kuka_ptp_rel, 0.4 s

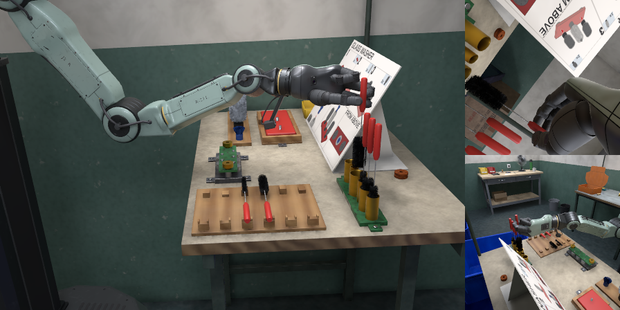R joints 6 29 85 -24 -26 -69, 874 -165 1076, 60 -80 0, 80 60 0, 8, tips 19 42 148, 30 69 149, 8 69 149, -14 52 67. Torso joints 613. Base. Camera 713 -1136 1349, -11 92 -38, 99 10 -5

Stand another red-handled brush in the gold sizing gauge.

PTP_REL {A1 0.04, A2 -0.17, A3 -0.77, A4 -0.52, A5 0.90, A6 0.31}
GRIP(0.0)
